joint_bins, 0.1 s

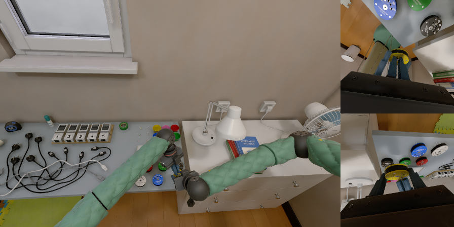R joints 57 7 -107 108 11 -85 95, 523 249 917, 61 20 -77, -31 95 0, 59. L joints 19 51 -41 114 77 -94 -95, 533 263 937, -35 -29 -89, 64 -76 0, 5. Torso joints 918. Camera 166 377 1719, 70 -10 -70, -8 -99 7

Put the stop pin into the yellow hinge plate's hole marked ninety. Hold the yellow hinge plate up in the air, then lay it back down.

128 128 128 128 128 128 128 103 128 128 128 128 128 128 128 47 128
